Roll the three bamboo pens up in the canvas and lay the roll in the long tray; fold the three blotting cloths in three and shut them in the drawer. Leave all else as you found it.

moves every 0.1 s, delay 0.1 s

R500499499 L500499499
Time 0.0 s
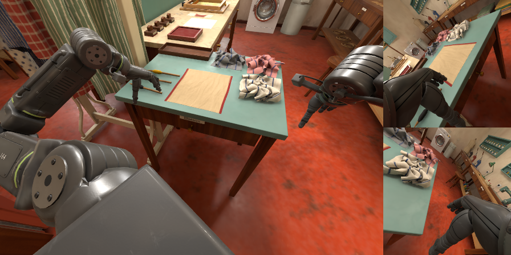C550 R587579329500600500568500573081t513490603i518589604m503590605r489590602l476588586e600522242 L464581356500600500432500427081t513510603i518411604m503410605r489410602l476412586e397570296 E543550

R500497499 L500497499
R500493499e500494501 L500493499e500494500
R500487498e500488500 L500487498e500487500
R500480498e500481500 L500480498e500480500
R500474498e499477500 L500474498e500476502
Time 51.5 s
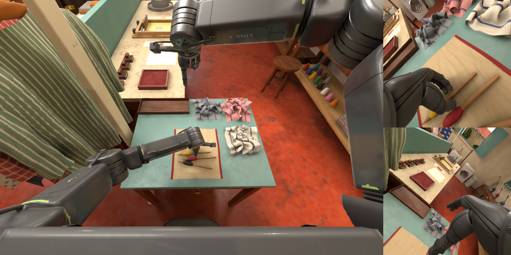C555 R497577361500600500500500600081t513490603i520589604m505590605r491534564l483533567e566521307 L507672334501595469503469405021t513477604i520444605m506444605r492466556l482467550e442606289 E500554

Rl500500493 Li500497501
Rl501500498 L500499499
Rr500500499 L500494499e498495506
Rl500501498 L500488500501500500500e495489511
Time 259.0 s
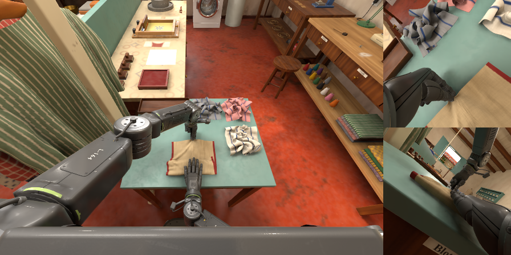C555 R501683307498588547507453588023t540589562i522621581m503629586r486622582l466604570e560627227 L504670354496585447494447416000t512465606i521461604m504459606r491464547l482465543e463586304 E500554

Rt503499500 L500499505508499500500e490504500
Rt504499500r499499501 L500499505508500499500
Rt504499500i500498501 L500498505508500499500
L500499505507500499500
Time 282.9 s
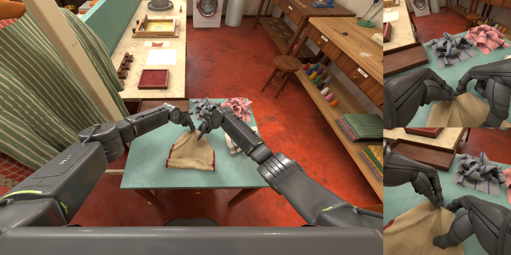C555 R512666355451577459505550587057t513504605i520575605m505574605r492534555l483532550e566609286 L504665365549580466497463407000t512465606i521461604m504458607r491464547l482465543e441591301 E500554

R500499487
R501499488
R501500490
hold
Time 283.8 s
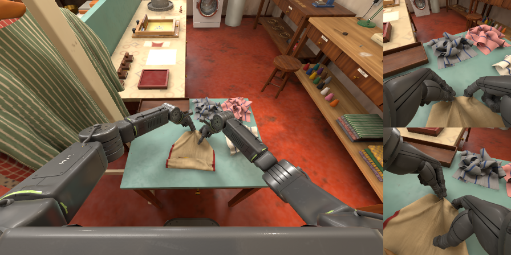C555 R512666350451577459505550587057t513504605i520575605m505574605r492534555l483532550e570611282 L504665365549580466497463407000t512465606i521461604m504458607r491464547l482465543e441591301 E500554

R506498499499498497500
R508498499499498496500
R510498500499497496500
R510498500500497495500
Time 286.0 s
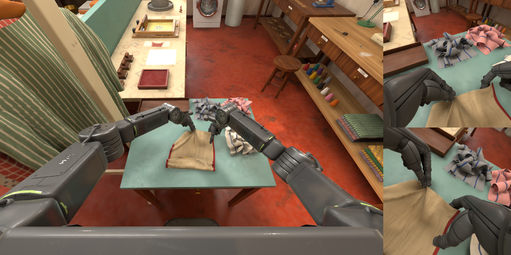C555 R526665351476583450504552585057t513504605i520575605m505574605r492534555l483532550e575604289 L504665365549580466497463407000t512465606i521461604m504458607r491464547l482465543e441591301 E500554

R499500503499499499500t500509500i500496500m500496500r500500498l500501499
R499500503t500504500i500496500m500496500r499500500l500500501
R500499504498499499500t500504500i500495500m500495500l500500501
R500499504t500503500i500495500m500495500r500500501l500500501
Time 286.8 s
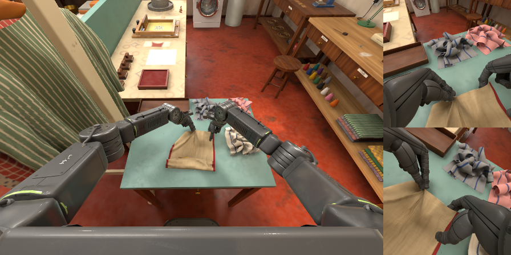C555 R526665353478582448504554584039t513514605i520565605m505565605r492534555l482533550e572601292 L504665365549580466497463407000t512465606i521461604m504458607r491464547l482465543e441591301 E500554

R500500503498500500500t500504500i500495500m500495500
R500500503t500505500i500495500m500495500
R500499503499499499500t500505500i500495500m500495500
R500499503499499499500t500505500i500495500m500495500
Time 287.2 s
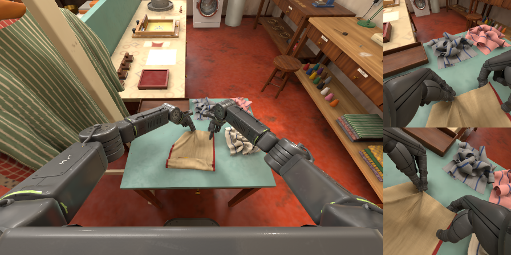C555 R526666355478581445504557582027t513518605i520559605m505558605r492534555l482533550e570600294 L504665365549580466497463407000t512465606i521461604m504458607r491464547l482465543e441591301 E500554

R500500503498500499500t500505500i500495500m500495500
R500500503t500505500i500495500m500495500
R500500503498500500500t500505500i500495500m500495500
R500500503t500505500i500494500m500495500
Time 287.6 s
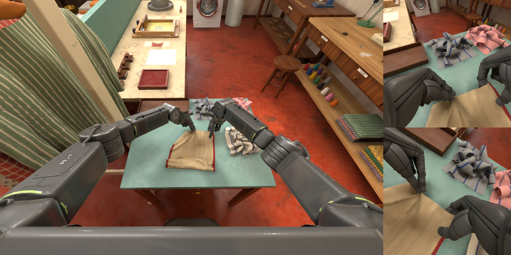C555 R526666356479580444504558581016t513524605i520553605m505552605r492534555l482533550e567599296 L504665365549580466497463407000t512465606i521461604m504458607r491464547l482465543e441591301 E500554

R500500503499499500500t500505500i500494500m500495500e491491509
R500500502499500499500t500506500i500494500m500495500e492491509
R501499501499500499500t500506500i500494500m500495500e494492507
R500499500t500506500i500494499m500494500e495496504
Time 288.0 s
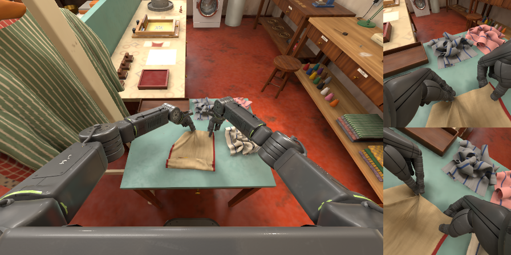C555 R526666358480579442504560580003t513530605i520546606m505546606r492534555l482533550e565596298 L504665365549580466497463407000t512465606i521461604m504458607r491464547l482465543e441591301 E500554

Rt499506500i500494499m500494500
Rt500507499m500494499
Ri499497499m500497498
Rt501512496i498495498m499494497r500500499l500500499
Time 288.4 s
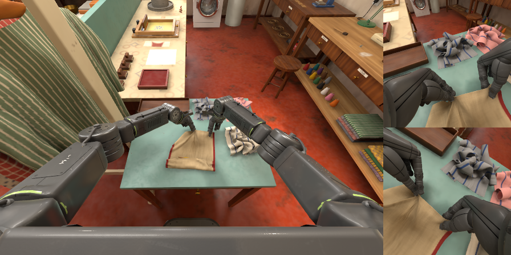C555 R526666358480579442504560580000t513533606i521541605m506542607r492534555l482533550e564595298 L504665365549580466497463407000t512465606i521461604m504458607r491464547l482465543e441591301 E500554

Rt501517495i497494498m499492496r500500497l500500498
Ri497493497m499492496l501500498
Rl501500498
Rt501517495m498491496r500500498l501500498
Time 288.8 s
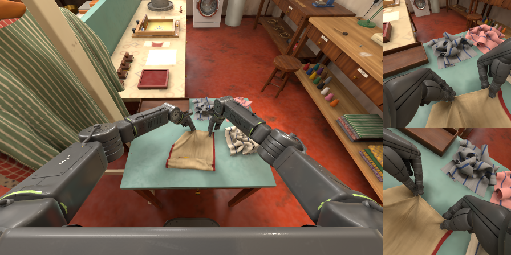C555 R526666358480579442504560580000t512534606i520541605m506542607r492534554l482533549e564595298 L504665365549580466497463407000t512465606i521461604m504458607r491464547l482465543e441591301 E500554

Ri497492497r500500498l500500498
Rr500500498l500500498
Rr500500498l500500498
Rr500500498
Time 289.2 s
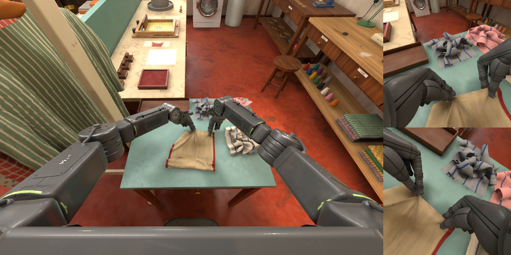C555 R526666358480579442504560580000t512534606i520541605m506541607r492534551l482533546e564595298 L504665365549580466497463407000t512465606i521461604m504458607r491464547l482465543e441591301 E500554

Rr500500498l500501498
Rr499501498
hold
Rl500501499
Rr500501499 L499499496499500500500t502484495i497505498m501508496
L499500493498500500500t502492497i499500499m501502497r500500501l500500501
Rr500501499 L499500492497500501500t501498498i500497500m501499498r500501505l500501504
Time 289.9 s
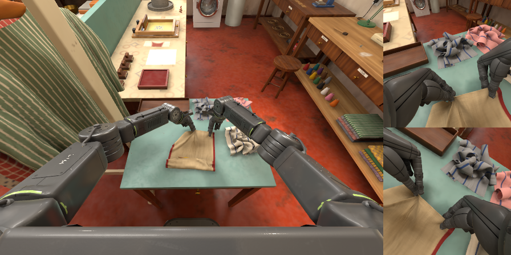C555 R526666358480579442504560580000t512534606i520541605m506541607r491535548l482534543e564595298 L504665365549580466497463407000t512465606i521461604m504458607r491464547l482465543e441591301 E500554

R500498498 L499500493t501507499i500490501m500493498r500502508l501502504
L499499494498501501500t502500499i500493502m500499499l500501503
L499499494498501501500t502505499i500489500m500494500l500500502
R500499498 L500499494497501501500t500502499i500495499m500497500l500500501
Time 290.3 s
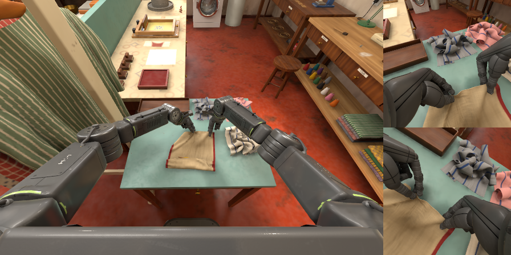C555 R526666358480579442504560580000t512534606i520541605m506541607r492536547l482535543e565595298 L503665363548580464497460408001t512468605i520455606m506454605r492466554l482466547e440591301 E500554

L500499494497500501500t500508500i500492499m500492500l500500501
L500499494497500501500t500504500i500498500m500497500l500500501
L499499494497501502500t500508500i500493500m500493500l500500501
L499499494t500505500i500496500m500496500
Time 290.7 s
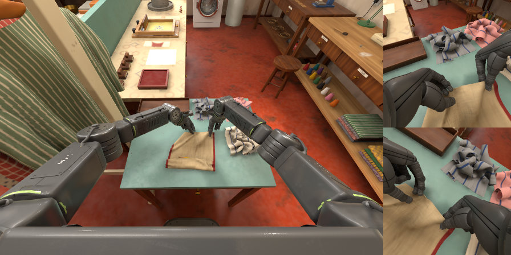C555 R526666358480579442504560580000t512534606i520541605m506541607r492536547l482535543e565595298 L503665361547579461497457410013t513473604i520447605m506448605r492466555l482466548e440591301 E500554

L499499494498501501500t500509500i500491500m500491500
L499499493498500501500t500504500i500497500m500496500l501500501
L499499493497500501500t500508500i500493500m500492500
L499499493497500501500t500504500i500497500m500497500
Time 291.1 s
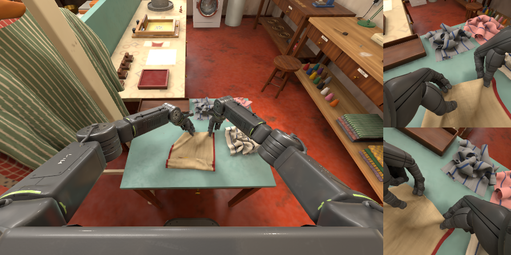C555 R526666358480579442504560580000t512534606i520541605m506541607r492536547l482535543e565595298 L503665359545579458497454411028t513480604i520440605m506440605r492466555l482466549e439591301 E500554

L500499493497501501500t500508500i500492500m500492500l500501501
L500499493498501501500t500503500i500497500m500497500
L499499493498501501500t500507500i500493500m500493500
L499499493498501501500t500504500i500497500m500497500
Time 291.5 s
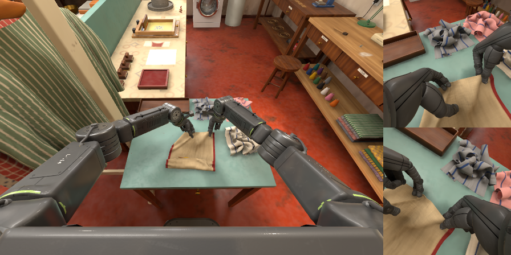C555 R526666358480579442504560580000t512534606i520541605m506541607r492536547l482535543e565595298 L503665357544578455497451413039t513486604i520435605m506434605r492466555l482467550e439591301 E500554

L499499493497501502500t500507500i500493500m500493500
L499499494
hold
hold
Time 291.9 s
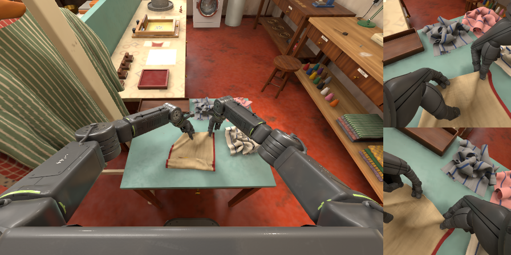C555 R526666358480579442504560580000t512534606i520541605m506541607r492536547l482535543e565595298 L502665355543577453497449414051t513492604i520429605m506428605r492466555l482467550e439591301 E500554

hold
R500498498501500501500 L500497500
R500496498501501502500 L501496502
R500495498502502503500 L502495505
R500493497502503504500 L502495507
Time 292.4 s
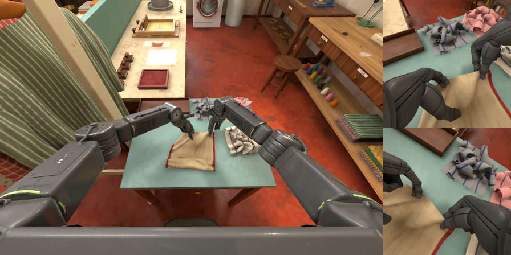C555 R526666358479579442504560580000t512534606i520541605m506541607r492536547l482535543e566596298 L502665355542577452497448414056t513495604i520426605m506426605r492466555l482467550e439590301 E500554

R500493497502503504500 L503495508
R500492497502503505500 L503496508
R500492497503504506500 L504497508
R500492496503504506500 L504499508
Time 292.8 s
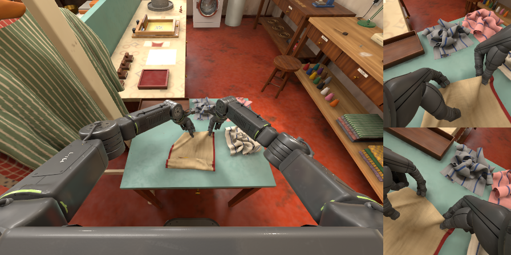C555 R526664357473579445504558581000t512534606i520541605m506541607r492536547l482535543e570597296 L503664358542577452497448415056t513495604i520426605m506426605r492466555l482467550e442590302 E500554

R500492496502505507500 L505500508
R500491496502504507500 L506501508
R500493496502504506500 L506501507
R500494497502503504500 L505501504500499500500
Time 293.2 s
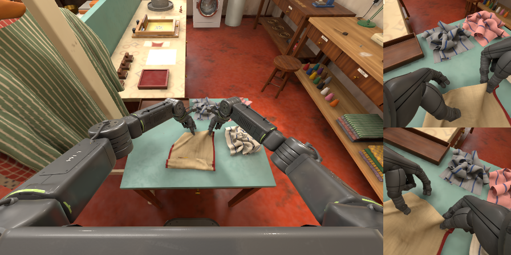C555 R525661357465578449504556583000t512534606i520541605m506541607r492536547l482535543e575599293 L505664362542577452497448415056t513495604i520426605m506426605r492466555l482467550e449589303 E500554

R500496497 L503501501
R500498498500501501500
hold
hold
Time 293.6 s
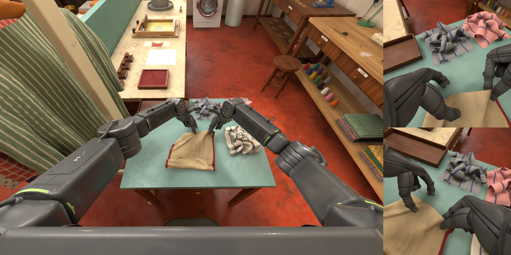C555 R525660356460578451504554584000t512534606i520541605m506541607r492536547l482535543e577600291 L506665363542577452497448415056t513495604i520426605m506426605r492466555l482467550e454589303 E500554

hold
L499498498
R500499499500500501500 L500499497
R500499499500501502500 L503500496500499498500
R500499498501502503500 L507501494500498496500
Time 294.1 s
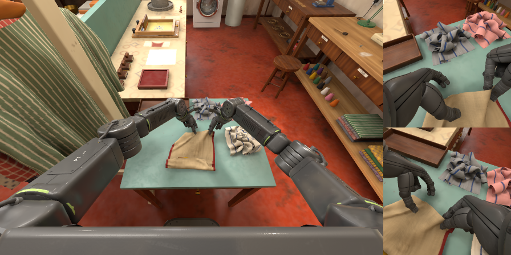C555 R525660356460577451504555584000t512534606i520541605m506541607r492536547l482535543e577600291 L506665363542577452497448415056t513495604i520426605m506426605r492466555l482467550e454589303 E500554

R500499498501503504500 L510501493501497495500
R500499498501504505500 L510501491501497494500
R500499499500504506500 L507502490500497494500
R500500499500503505500 L504502489
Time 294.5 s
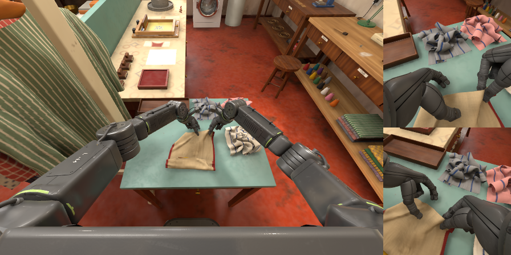C555 R525660356454576453504554584000t512534606i520541605m506541607r492536547l482535543e578601290 L510666361548574454497449414056t513495604i520426605m506426605r492466555l482467550e452591302 E500554

L501500489
R500499499 L500500488e487500499
L499499487e486499500
L499499487
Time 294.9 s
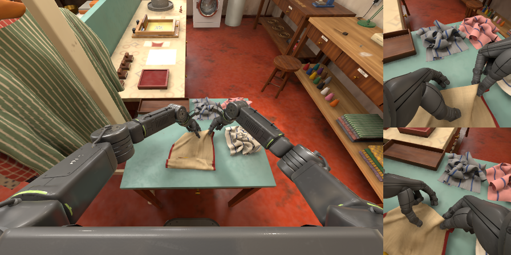C555 R525660356450574454504554584000t512534606i520541605m506541607r492536547l482535543e579601289 L511666358551573454497449414056t513495604i520426605m506426605r492466555l482467550e448592301 E500554

L499499486
L499499485
L500499484
L499499485
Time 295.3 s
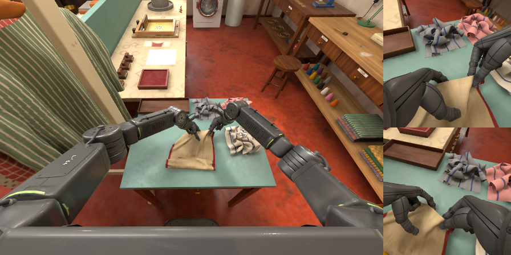C555 R525659356451574454504554584000t512534606i520541605m506541607r492536547l482535543e579602289 L511666354551573454497449414056t513495604i520426605m506426605r492466555l482467550e443592301 E500554

L500499487500500499500
L499499490
hold
hold
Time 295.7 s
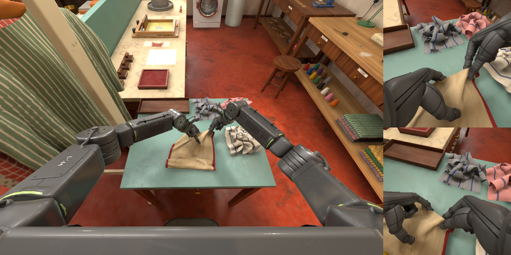C555 R525659356451574454504554584000t512534606i520541605m506541607r492536547l482535543e579601289 L511666350552573454497449414056t513495604i520426605m506426605r492466555l482467550e439593300 E500554

hold
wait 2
L498499499500500501500
L495499499
L492499499501501503500
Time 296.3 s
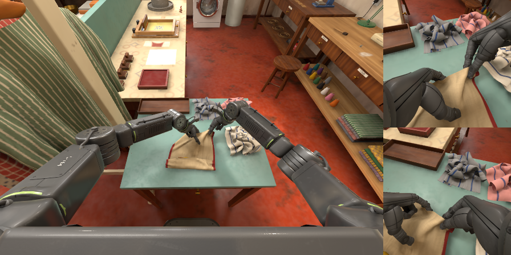C555 R525659356451574454504554584000t512534606i520541605m506541607r492536547l482535543e579601289 L511666350551573454497448414056t513495604i520426605m506426605r492466555l482467550e438593300 E500554

L490499499501502503500
L489499499500502504500
L489499499500502504500
L489499500500502504500
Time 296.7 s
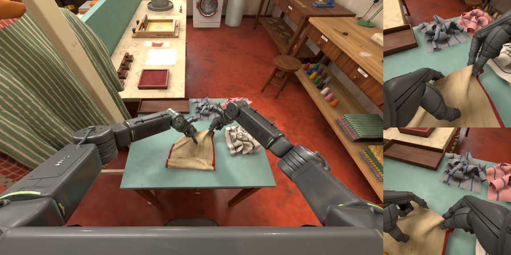C555 R525659356451574454504554584000t512534606i520541605m506541607r492536547l482535543e579601289 L508666350548575454497449414056t513495604i520426605m506426605r492466555l482467550e436592300 E500554

L489499500500502503500
L488498500500502503500
L488498499500502503500
L489498499501502504500
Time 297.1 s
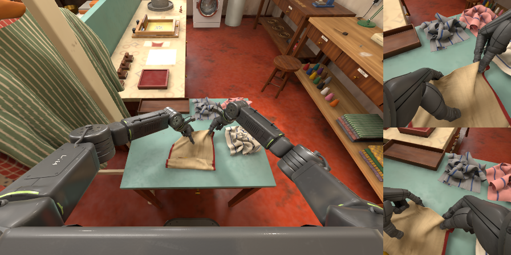C555 R525659356451574454504554584000t512534606i520541605m506541607r492536547l482535543e579601289 L504666350544576453497449414056t513495604i520426605m506426605r492466555l482467550e435591300 E500554

L489499499500502504500
L489499499500502504500
L489499500500502504500
L490499500
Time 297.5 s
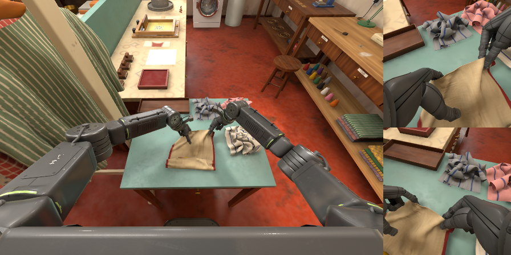C555 R525659356451574454504554584000t512534606i520541605m506541607r492536547l482535543e579601289 L500666350539578452498449414056t513495604i520426605m506426605r492466555l482467550e433590300 E500554

L492499499500502502500
hold
L498499499500501501500
hold
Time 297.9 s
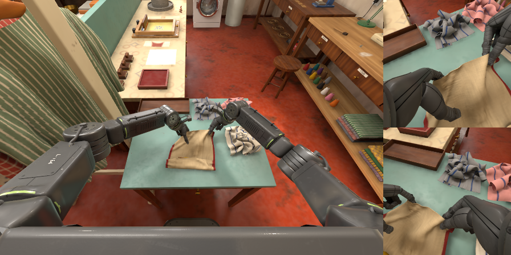C555 R525659356451574454504554584000t512534606i520541605m506541607r492536547l482535543e579601289 L497666350536579451497448414056t513495604i520426605m506426605r492466555l482467550e432589300 E500554

hold
hold
R500500499500499499500 L498499499
R500500499500499498500 L496499499501501501500
R499501500500498497500 L493498499501501502500e499495503
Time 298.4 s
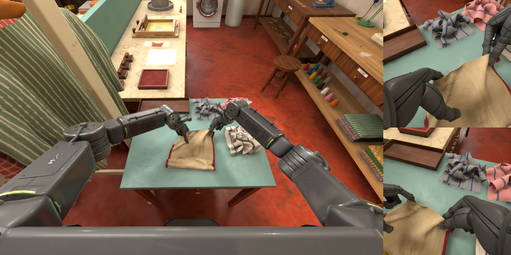C555 R525660356451574454504555584000t512534606i520541605m506541607r492536547l482535543e579601289 L497666350536580451497448414056t513495604i520426605m506426605r492466555l482467550e432589301 E500554

R499502500500498496500 L491498500500502503500
R500502500500497495500 L490498500500502503500
R500502500500497495500 L489499500500502504500
R500502500500497495500 L489498500500502504500
